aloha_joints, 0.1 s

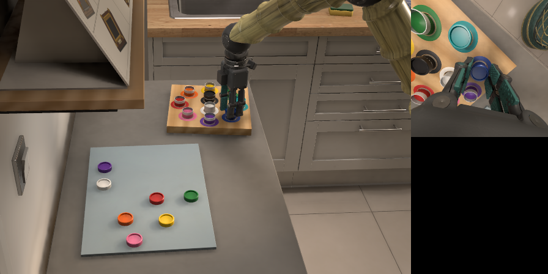R joints 147 5 -55 110 32 -49 -79, 498 -667 921, 1 -1 -100, -9 100 -1, 36. Torso joints 469. Camera 1084 715 1833, -28 -78 -56, -95 32 3
[2.560, 0.092, -0.967, 1.928, 0.564, -0.863, -1.374, 0.32, 0.469]

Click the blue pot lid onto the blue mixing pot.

[2.549, 0.102, -0.960, 1.932, 0.567, -0.851, -1.376, 0.24, 0.468]
